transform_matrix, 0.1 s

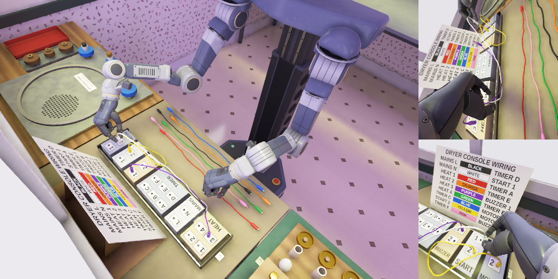R 647 -208 132, -4 46 -89, 100 10 1, 0, tips 14 36 124, 16 57 126, 6 45 64, -10 43 57, -22 41 52. L 527 175 85, 21 14 -97, -56 83 0, 12, tips 15 -29 124, 16 -67 126, 6 -44 74, -10 -40 66, -21 -39 60. Base. Camera 883 437 920, -47 -41 -78, -71 70 7
right matrix: -0.090 0.995 -0.040 0.647 0.882 0.098 0.460 -0.208 0.462 0.006 -0.887 0.132; gripper: 0.000; thumb: 0.014 0.036 0.124; index: 0.016 0.057 0.126; middle: 0.006 0.045 0.064; ring: -0.010 0.043 0.057; little: -0.022 0.041 0.052
left matrix: -0.799 -0.562 0.214 0.527 -0.543 0.827 0.145 0.175 -0.259 -0.001 -0.966 0.085; gripper: 0.012; thumb: 0.015 -0.029 0.124; index: 0.016 -0.067 0.126; middle: 0.006 -0.044 0.074; ring: -0.010 -0.040 0.066; little: -0.021 -0.039 0.060
base: 0.000 0.000 0.000

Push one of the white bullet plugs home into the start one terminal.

right matrix: -0.072 0.997 -0.036 0.664 0.845 0.080 0.528 -0.200 0.530 0.008 -0.848 0.117; thumb: 0.015 0.044 0.122; index: 0.017 0.050 0.124
left matrix: -0.784 -0.584 0.209 0.523 -0.564 0.812 0.151 0.174 -0.258 0.000 -0.966 0.089; index: 0.015 -0.067 0.126; middle: 0.006 -0.044 0.073; ring: -0.010 -0.040 0.065
